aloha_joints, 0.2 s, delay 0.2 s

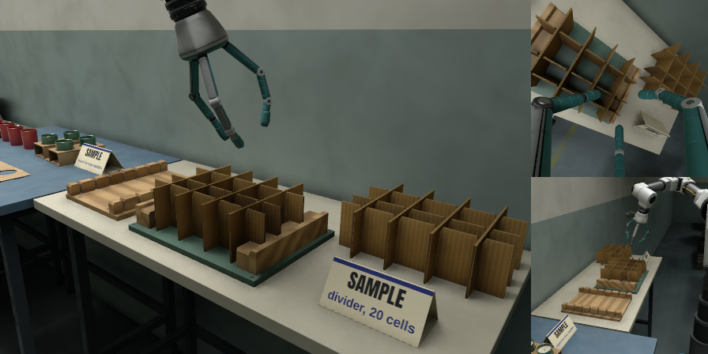R joints 122 55 -113 124 -98 86 -29, 475 -238 226, 34 -21 -92, 5 -97 24, 71, tips 0 -42 199, 36 21 199, -36 21 200. Torso joints 356. Camera -45 -765 380, 71 64 -30, 67 -74 1
[2.134, 0.968, -1.973, 2.160, -1.716, 1.496, -0.511, 0.41, 0.000, -0.042, 0.199, 0.036, 0.021, 0.199, -0.036, 0.021, 0.200, 0.356]

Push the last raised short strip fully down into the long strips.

[2.174, 1.145, -1.914, 2.331, -1.750, 1.341, -0.435, 0.41, 0.000, -0.042, 0.199, 0.037, 0.022, 0.199, -0.037, 0.021, 0.200, 0.357]
